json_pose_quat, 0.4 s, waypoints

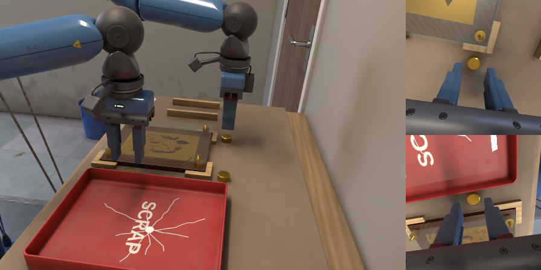R 439 -120 74, 0 0 -100, -100 1 0, 34. L 622 68 75, 0 0 -100, 1 100 0, 36. Base. Camera 622 -622 401, -8 88 -47, 99 11 5
{"right": {"position": [0.439, -0.120, 0.074], "rotation": [0.001, 0.705, -0.709, 0.000], "gripper": 0.034}, "left": {"position": [0.622, 0.068, 0.075], "rotation": [0.002, -0.005, -1.000, 0.001], "gripper": 0.036}, "base": [0.000, 0.000, 0.000]}

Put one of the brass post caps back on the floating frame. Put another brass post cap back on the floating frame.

{"right": {"position": [0.439, -0.120, 0.038]}, "left": {"position": [0.622, 0.068, 0.039], "rotation": [0.000, -0.005, -1.000, 0.001]}}
